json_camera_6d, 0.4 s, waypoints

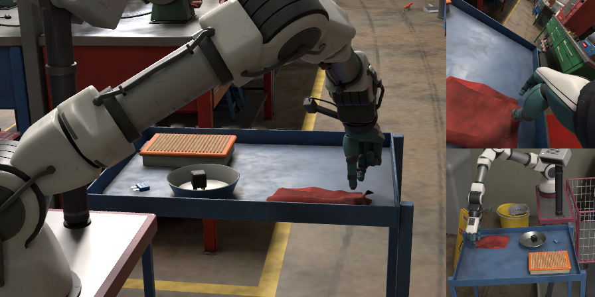R 263 59 1458, 0 96 26, 44 -24 87, 23, tips 15 20 124, 15 74 125, 6 44 75, -10 40 66. Camera 576, -3 -95 -32
{"arm": {"position": [0.263, 0.059, 1.458], "rotation": [-0.897, -0.117, 0.425, 0.441, -0.235, 0.866], "gripper": 0.023, "thumb": [0.015, 0.020, 0.124], "index": [0.015, 0.074, 0.125], "middle": [0.006, 0.044, 0.075], "ring": [-0.010, 0.040, 0.066]}}

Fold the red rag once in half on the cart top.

{"arm": {"position": [0.265, 0.078, 1.464], "rotation": [-0.898, -0.117, 0.425, 0.441, -0.268, 0.857], "gripper": 0.023, "thumb": [0.015, 0.020, 0.124], "index": [0.015, 0.073, 0.125], "middle": [0.006, 0.044, 0.075], "ring": [-0.010, 0.040, 0.065]}}
